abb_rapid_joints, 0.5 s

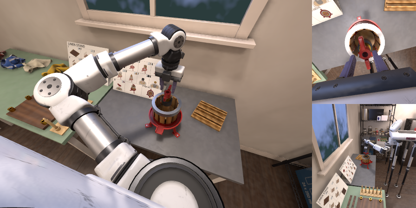R joints -75 102 74 115 72 99 140, 644 108 314, 0 0 -100, -7 -100 0, 46. Torso joints 685. Base. Camera 242 25 692, 60 21 -77, 33 -94 0
MoveAbsJ [-74.5,101.9,73.9,115.2,72.1,99.2,140.1], vmax, fine, tool0;
g_MoveTo 45.6;
Set_torso [685.4];
Set_base [0.0,0.0,0.0];

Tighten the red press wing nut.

MoveAbsJ [-75.6,101.6,74.3,111.1,73.2,100.2,145.4], vmax, fine, tool0;
g_MoveTo 0.0;
Set_torso [686.4];
